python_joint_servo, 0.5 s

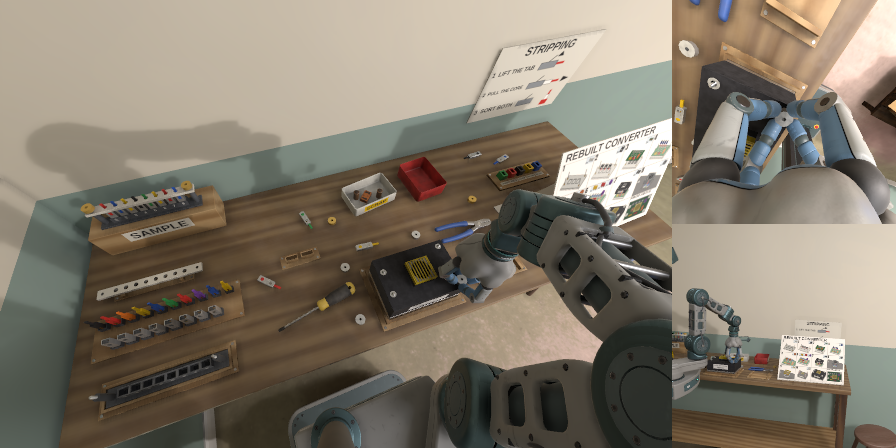R joints -52 -2 -6 135 0 52 164, 312 335 104, 0 0 -100, -35 -94 0, 18, tips 0 -18 155, 18 0 155, 0 18 155, -18 0 155. Torso joints 579. Base. Head 70 58. Camera -37 228 696, 18 50 -85, 94 -34 0
arm.servo_j([-0.904, -0.030, -0.113, 2.351, -0.007, 0.902, 2.869])
arm.gripper.move(0.018)
arm.move_thumb(0.000, -0.018, 0.155)
arm.move_index(0.018, 0.000, 0.155)
arm.move_middle(0.000, 0.018, 0.155)
arm.move_ring(-0.018, 0.000, 0.155)
torso.move(0.579)
base.move(0.000, 0.000, 0.000)
head.move(1.220, 1.012)

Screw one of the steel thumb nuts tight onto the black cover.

arm.servo_j([-0.860, -0.107, -0.111, 2.341, -0.003, 0.915, 2.605])
arm.gripper.move(0.022)
arm.move_thumb(0.000, -0.022, 0.156)
arm.move_index(0.022, 0.000, 0.156)
arm.move_middle(0.000, 0.021, 0.155)
arm.move_ring(-0.021, 0.000, 0.156)
head.move(1.219, 1.012)
